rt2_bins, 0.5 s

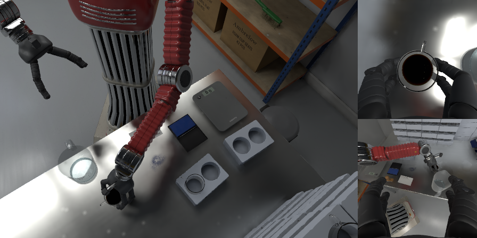R 426 -50 371, 35 66 -66, 86 -51 -5, 126, tips 18 -74 147, 18 74 147, -18 74 147, -18 -74 147. L 695 130 37, 38 -24 -90, -53 -85 0, 60, tips 18 39 147, 18 -37 147, -18 -37 147, -18 37 147. Camera 863 338 1098, -45 -2 -89, -15 99 5

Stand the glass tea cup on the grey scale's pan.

0 128 128 128 128 128 128 0 128 128 128 128 128 128 128 128 128 128 128 128 128 128 128 128 128 128 175 128 113 124 128 150 122 128 150 122 128 107 122
